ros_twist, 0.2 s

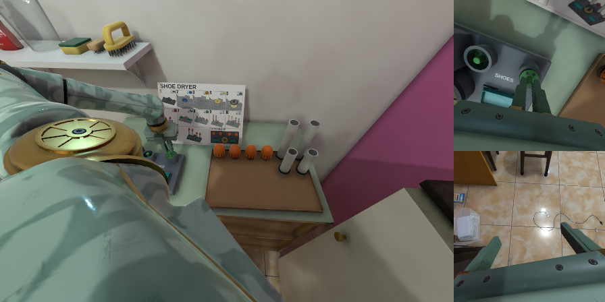R -203 -455 516, -41 -42 -81, -84 51 16, 110. L 209 559 894, 0 0 -100, 80 -60 0, 11. Base. Head 50 49. Camera 109 60 1391, 43 50 -75, 76 -65 0

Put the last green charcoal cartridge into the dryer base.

right_twist: {linear: {x: 0.000, y: 0.000, z: 0.000}, angular: {x: 0.00, y: 0.00, z: 0.00}}
right_gripper: {position: 0.110}
left_twist: {linear: {x: -0.002, y: -0.003, z: -0.028}, angular: {x: 0.00, y: 0.00, z: 0.00}}
left_gripper: {position: 0.000}
cmd_vel: {linear: {x: 0.000, y: 0.000}, angular: {z: 0.00}}
head: {pan: 0.00, tilt: 0.00}
